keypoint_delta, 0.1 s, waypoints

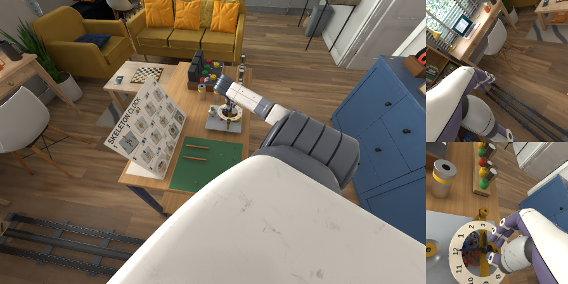R 96 612 661, 0 100 0, 60 0 80, 15, tips 15 31 125, 24 62 125, 6 60 126, -10 41 61, -21 40 56. L -477 245 113, 0 100 0, 78 0 -62, 96, tips 15 12 123, 21 -106 124, 4 -106 125, -13 -107 122, -28 -104 102. Base. Head -52 55. Camera 738, 0 82 57, 100 0 0

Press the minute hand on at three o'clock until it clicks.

R500471499498500497502500505t500498500i500502500m500504500r500500502l500499502 L500500500 B500500500 E501500
